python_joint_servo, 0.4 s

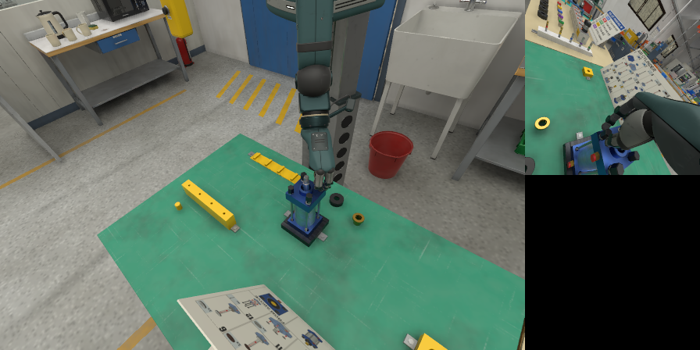R joints -61 63 101 -21 0, 320 505 183, 0 0 -100, 48 88 0, 0, tips 6 38 125, 25 54 126, 6 45 71. Torso joints 937. Base. Camera 581 817 645, -24 -65 -72, -89 45 -11
arm.servo_j([-1.069, 1.098, 1.761, -0.360, 0.004])
arm.gripper.move(0.000)
arm.move_thumb(0.006, 0.038, 0.125)
arm.move_index(0.025, 0.054, 0.126)
arm.move_middle(0.006, 0.045, 0.071)
torso.move(0.937)
base.move(0.000, 0.000, 0.000)

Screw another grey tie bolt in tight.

arm.move_thumb(0.016, 0.043, 0.122)
arm.move_index(0.020, 0.050, 0.123)
